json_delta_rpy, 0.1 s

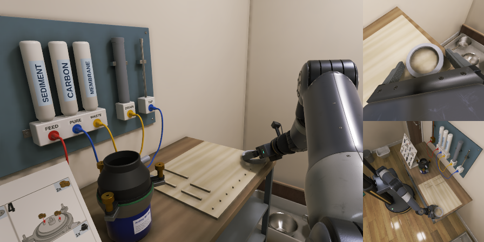R 413 -634 33, 75 -33 -57, -40 -92 0, 110. Base. Camera 102 226 457, 61 -74 -29, -78 -63 -4

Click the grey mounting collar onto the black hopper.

{"arm": {"position": {"x": 1.3, "y": -0.2, "z": -1.6}}}
